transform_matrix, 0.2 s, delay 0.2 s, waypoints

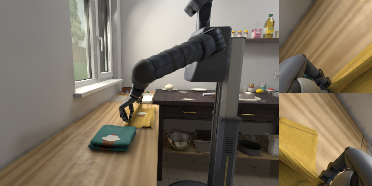R 446 -279 908, -17 -23 -96, 98 -3 -17, 1, tips 15 35 125, 21 51 126, 5 51 127, -12 47 122, -28 49 109. L 459 104 894, -16 18 -97, -99 4 17, 0, tips 16 -37 125, 21 -51 126, 6 -51 125, -13 -47 122, -28 -49 109. Base. Camera 275 966 1206, 13 -98 -17, -99 -14 0
right matrix: -0.006 0.985 -0.173 0.446 0.972 -0.035 -0.232 -0.279 -0.235 -0.170 -0.957 0.908; gripper: 0.001; thumb: 0.015 0.035 0.125; index: 0.021 0.051 0.126; middle: 0.005 0.051 0.127; ring: -0.012 0.047 0.122; little: -0.028 0.049 0.109
left matrix: -0.066 -0.985 -0.157 0.459 -0.982 0.036 0.184 0.104 -0.176 0.166 -0.970 0.894; gripper: 0.000; thumb: 0.016 -0.037 0.125; index: 0.021 -0.051 0.126; middle: 0.006 -0.051 0.125; ring: -0.013 -0.047 0.122; little: -0.028 -0.049 0.109
base: 0.000 0.000 0.000

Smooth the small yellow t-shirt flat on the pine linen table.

right matrix: -0.008 0.968 -0.251 0.417 0.970 -0.054 -0.239 -0.279 -0.245 -0.246 -0.938 0.940; gripper: 0.000; thumb: 0.020 0.076 0.104; index: 0.019 0.028 0.115; middle: 0.005 0.036 0.119
left matrix: -0.119 -0.950 -0.289 0.441 -0.984 0.074 0.164 0.103 -0.134 0.303 -0.943 0.914; thumb: 0.020 -0.076 0.104; index: 0.019 -0.028 0.115; middle: 0.005 -0.040 0.119; ring: -0.012 -0.048 0.122; little: -0.028 -0.050 0.109
